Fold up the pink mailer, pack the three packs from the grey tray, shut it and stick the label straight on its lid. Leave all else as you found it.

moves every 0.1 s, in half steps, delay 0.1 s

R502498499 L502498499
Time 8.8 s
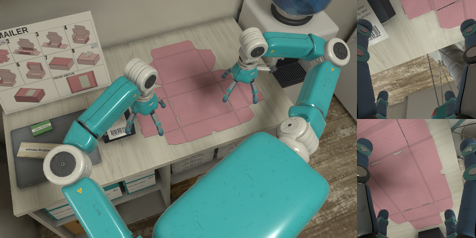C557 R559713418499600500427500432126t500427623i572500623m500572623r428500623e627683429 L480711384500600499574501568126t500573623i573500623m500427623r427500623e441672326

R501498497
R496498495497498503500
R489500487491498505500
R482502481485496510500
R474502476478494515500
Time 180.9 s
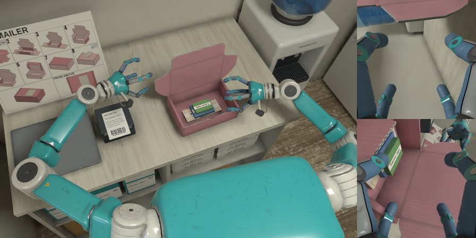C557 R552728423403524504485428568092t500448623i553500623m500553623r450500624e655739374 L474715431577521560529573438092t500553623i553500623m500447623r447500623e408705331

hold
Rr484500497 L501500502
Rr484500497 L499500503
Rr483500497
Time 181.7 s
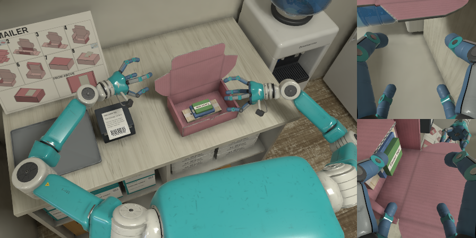C557 R552728423403524504485428568093t500447623i553500623m500553623r449500624e655739374 L476716432577521560529573438092t500553623i553500623m500447623r447500623e409705332

L548498501
Rr482500496 L530498478
L522498466
L524498467
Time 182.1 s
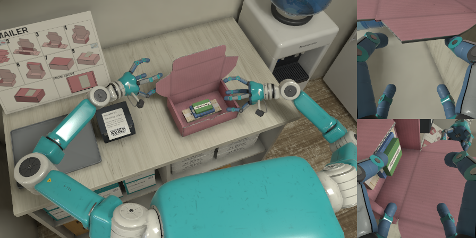C557 R552728423403524504485428568092t500447623i553500623m500553623r449500623e655739374 L483715428577521561529573438092t500553623i553500623m500447623r447500623e408703333

Rr481500497 L527498470
Rr481500496 L531498474
L537498480
Rr481500496 L542498486t500502501
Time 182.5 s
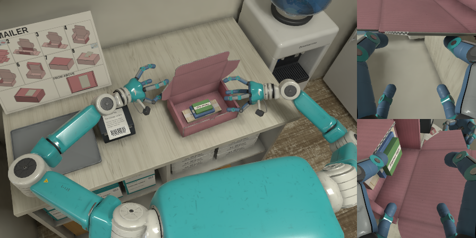C557 R552728423403524504485428568093t500447623i553500623m500553623r448500623e655739374 L490715423576521561529573439091t500551623i553500623m500447623r447500623e407699331

Rt500497500r480500496 L549498501t500503501
L555498516
L554498529
L543498541
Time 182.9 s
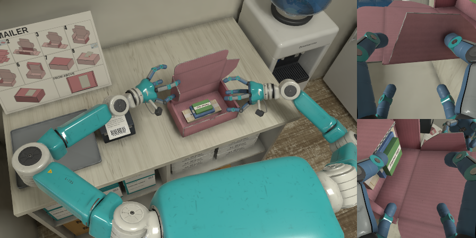C557 R552728423403524504485428568093t500447623i553500623m500553623r448500623e655739375 L500715425577521561529573438093t500553624i553500623m500447623r447500623e412694339

Rt500497500 L530500553499500498500t500501499
L520500559
Rr480500496 L504500561e529524532
L494500558t500499500e527524526
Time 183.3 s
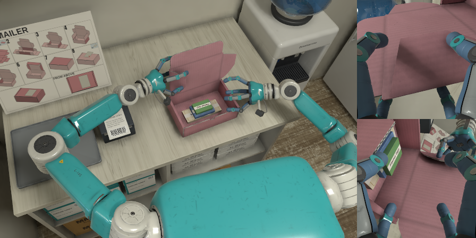C557 R552728423403524504485428568093t500447623i553500623m500553623r448500623e655739374 L504715436577521560529573438095t500555623i553500623m500447623r447500623e418697348

L493500537t500498500e516518515
Rr480500495 L496500508e503506503
L502498465t500496501
Rr481500495 L503498428
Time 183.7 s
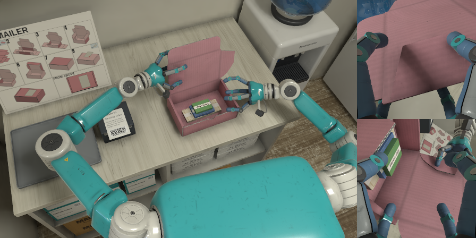C557 R552728423403524504485428568093t500447623i553500623m500553623r447500624e655739374 L504715438577521560529573438094t500555623i553500623m500447623r447500623e419698348

Rt500498500 L485498416
L466498421t500498500
L453500426t500499500
L454500430499500503500t500501500
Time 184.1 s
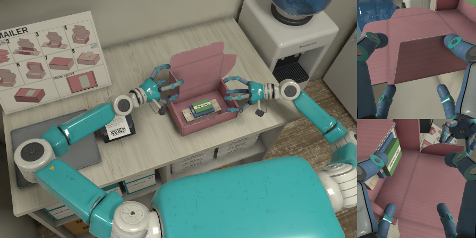C557 R552728423403524504485428568093t500447623i553500623m500553623r447500623e655739374 L497715420577520561530573438091t500552623i553500623m500447623r447500623e408693334

L485504444495498504500
L519508461491496505500
L534510470488494507500
L532510471488492507500e533400524
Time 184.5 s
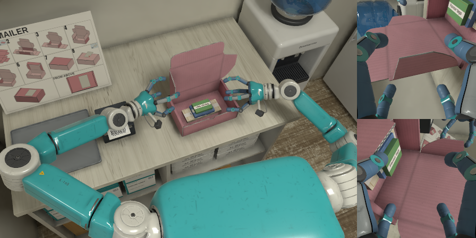C557 R552728423403524504485428568093t500447623i553500623m500553623r447500623e655739374 L498717409574527562529570435092t500553624i553500623m500447623r447500623e408677331

Rr482500496 L536512470486490509500e546410532
L554520467481482511500e573396552
L565526467478476515500e609386568
L550526485482476515500e626394564
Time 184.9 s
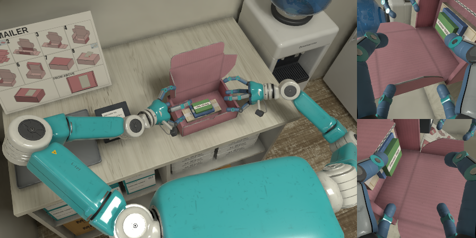C557 R552728423403524505485428568093t500447623i553500623m500553623r447500623e655739374 L509721402563540566532564430092t500553624i553500623m500447623r447500623e424655342

L534520506489478511500e637406551
L531516514491480505500e658412539
Rt500499500 L532516516491482505500e686418522
L532516518492482507500e715430503
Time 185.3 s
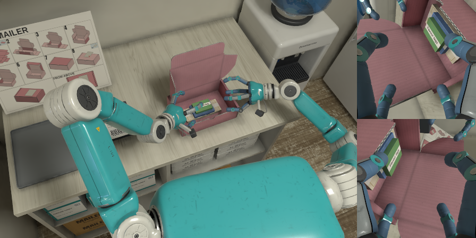C557 R552728423403524505485428568093t500447623i553500623m500553623r447500623e655739374 L515726404549549572539562432092t500553624i553500623m500447623r447500623e458636350

R500510500 L523516515493484505500e689460491
R500494500 L512518508e604496499
R500474496 L503524503e533516515
R506454487t500501500r486500497 L501526502e508522521
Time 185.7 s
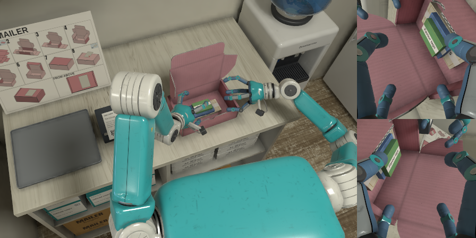C557 R552726422403525504485429569093t500446623i553500623m500553623r436500621e656737375 L518730407543551574543561433092t500553624i553500623m500447623r447500623e483632351

R525450497498500505500r501500500 L502518499e502518516
R552464536499500513500r513500503 L502512495
R570476572498502518500r515500503 Lt500505500
R576480583497502520500r511500502 L501510497t500507500
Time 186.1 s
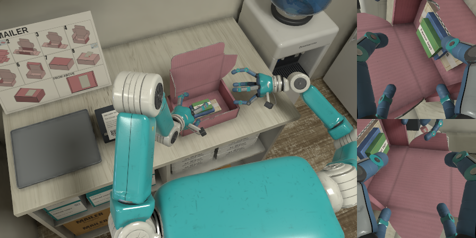C557 R562718429402517504491429570092t500447623i553500623m500553623r441500622e657736375 L518731407543551575543561433088t500548623i553500623m500447623r449500623e483634352

R574482583500502522500r506500501 Lt500508499r498500500
R568482584499502520500 Lt500509499
R542486589499502515500 Lt500510499r497500500
R501494600
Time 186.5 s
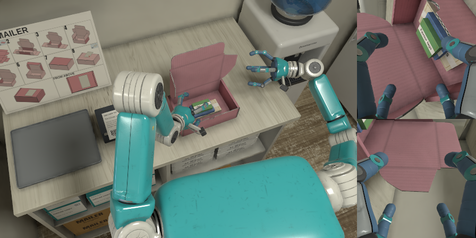C557 R575714448400502505502429571092t500447623i553500623m500553623r446500623e651736380 L518731407543551575543561433088t500548623i553500623m500447623r449500623e483634352

R468500604 Lt500511500r496500500
R454500599 Lt500512499
R456502581 Lt500513499
R476500545 Lt500513499
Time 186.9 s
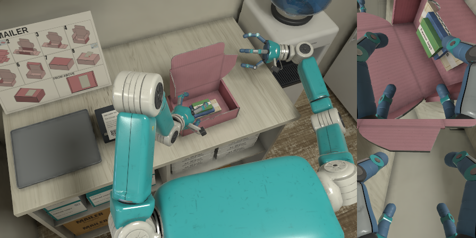C557 R567714468400501505502429570092t500447623i553500623m500553623r447500623e632725395 L518731407543551575543561433089t500549623i553500623m500447623r448500623e483633352

R494500513 Lt500514499
Lt500514499r496500500
Lt500515499r496500499
Lr496500499
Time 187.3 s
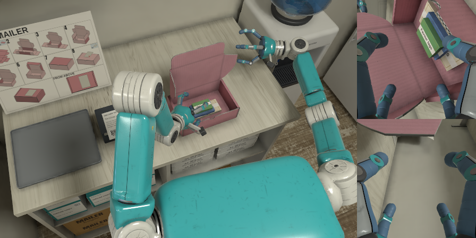C557 R566714470400502505502429571092t500447623i553500623m500553623r447500623e631724396 L518731407543551574543561433090t500550623i553500623m500447623r448500624e483634352

Lt500516499r496500499
R501498502 Lt500516498
Lt500516498
R500498500 Lt500516498
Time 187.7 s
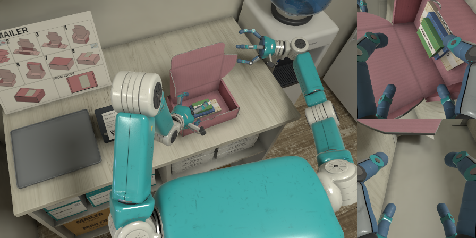C557 R566714470400502505502429571092t500447623i553500623m500553623r447500623e631723396 L518731407543551574543561433091t500551623i553500623m500447623r447500623e483633352

Lt500517498
hold
hold
R483500494 Lt500518497
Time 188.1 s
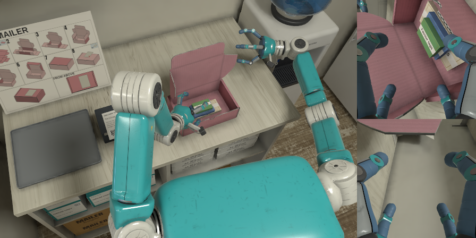C557 R566714470400502505502429571092t500447623i553500623m500553623r447500623e631723396 L518731407544551574543561433091t500551623i553500623m500447623r447500623e483633352

R459500483
R464498473e510524486
R489496464e526526479 Lt500518497
R506498459e535528474
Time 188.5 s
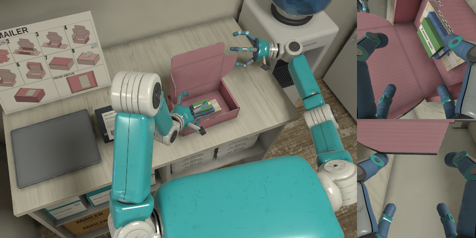C557 R560714465400502505502429571092t500447623i553500623m500553623r447500623e633728393 L518731408544551574543560433092t500552623i553500623m500447623r447500623e483633352

R509496460
R504496460 Lt500517497
R500496460 Lr497500500
R493496458t500498500
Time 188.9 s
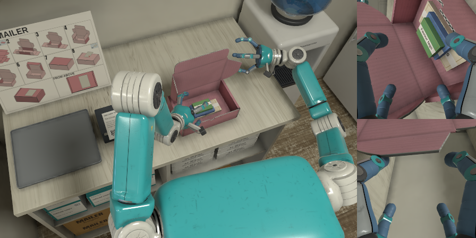C557 R561714457400502506502429570091t500449623i553500623m500553623r447500623e639733388 L518730407543551574543561433094t500554623i553500623m500447623r447500623e483633352

R485496461
R472496466 Lt500515498
R456496469
R445498480t500497500 Lt500514498
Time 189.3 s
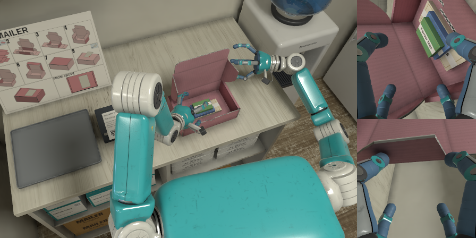C557 R556714449400503505502429570091t500448623i553500623m500553623r447500623e641737385 L518730407543551574543561433094t500554623i553500623m500447623r447500623e483633352

R440498493 L500516496
R439500508
R445500523 Lt500513499
R453502535t500499500 Lt500501500i494500500m500505500r505500500
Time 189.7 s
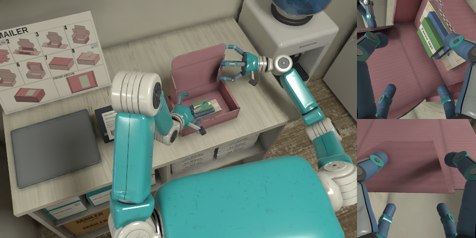C557 R544714450400502505502429571094t500446623i553500623m500553623r447500623e633736388 L518731407544551574543560433093t500553623i553500623m500447623r446500623e482633352

R460500543 Lt500494501i488500500m500511500r512500500
R474500533 Lt500493500i488500500m500512500r513500500
Rt500501500 Lt500498500i495500500m500506500r506500500
R517498483e528508489 Lt500503500i502500500m500499500r498500500
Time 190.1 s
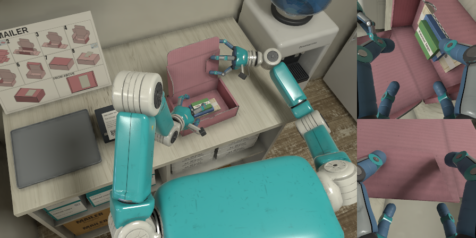C557 R538714456400502505502429571095t500444623i553500623m500553623r447500623e625733392 L518732407543551574543561433073t500544623i542500623m500457624r458500623e483634353

R546496453t500503500e563522470 Lt500505500i505500500m500495500r494500500
R569496446e574524459 Lt500506500i506500500m500494500r493500500
R579494460e567516462 Li505500500m500495500r492500500
R584496475e560508467 Lt500507500i504500500m500496500
